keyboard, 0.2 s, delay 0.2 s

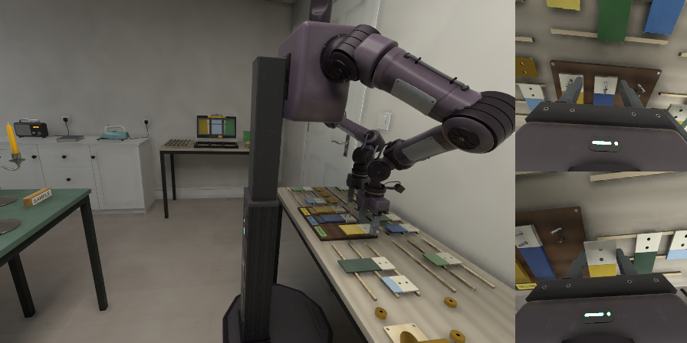R 402 400 730, 0 100 0, 16 0 -99, 55. L 438 399 924, 1 100 0, 16 0 -99, 69. Base. Camera 478, 1 28 96, 100 -4 0

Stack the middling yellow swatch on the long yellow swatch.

R> d1 f1 w48 x10 L> d42 w26
